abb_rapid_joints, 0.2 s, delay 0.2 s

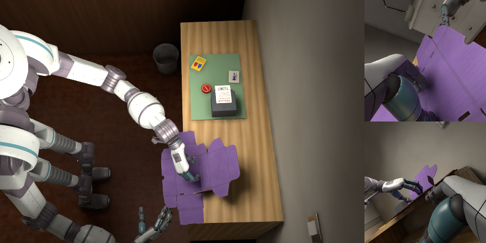R joints 11 12 22 78 120 -77 -43, 507 -297 742, 14 99 -10, 90 -8 43, 119, tips 22 -14 152, 30 129 154, 6 131 155. L joints 51 17 -49 98 34 -55 -44, 700 -127 825, 55 -1 -84, -8 100 -6, 54, tips 21 -21 153, 30 -95 155, 6 -96 155. Torso joints 504. Base. Camera 687 -597 2393, -2 42 -91, 100 -2 -3
T_ROB_R: MoveAbsJ [10.9,12.0,22.4,77.6,119.5,-77.3,-42.7], vmax, fine, tool0;
T_ROB_R: g_MoveTo 119.0;
T_ROB_R: Set_thumb [21.6,-14.0,151.8];
T_ROB_R: Set_index [30.2,128.7,153.9];
T_ROB_R: Set_middle [5.8,130.5,154.7];
T_ROB_L: MoveAbsJ [50.7,16.6,-49.5,98.4,34.3,-54.7,-43.5], vmax, fine, tool0;
T_ROB_L: g_MoveTo 54.3;
T_ROB_L: Set_thumb [20.6,-20.8,153.4];
T_ROB_L: Set_index [29.7,-95.0,154.7];
T_ROB_L: Set_middle [5.9,-96.0,154.8];
Set_torso [503.6];
Set_base [0.0,0.0,0.0];

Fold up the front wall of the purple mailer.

T_ROB_R: MoveAbsJ [10.6,11.6,21.3,78.5,119.5,-76.1,-42.8], vmax, fine, tool0;
T_ROB_R: Set_thumb [21.3,-13.8,151.9];
T_ROB_R: Set_index [30.2,129.7,153.8];
T_ROB_R: Set_middle [5.8,130.8,154.2];
T_ROB_L: MoveAbsJ [50.4,16.7,-49.7,96.4,36.0,-52.7,-45.0], vmax, fine, tool0;
T_ROB_L: g_MoveTo 55.6;
T_ROB_L: Set_thumb [29.5,-19.9,153.4];
T_ROB_L: Set_index [31.6,-96.8,155.0];
T_ROB_L: Set_middle [5.1,-96.1,154.8];
Set_torso [502.6];
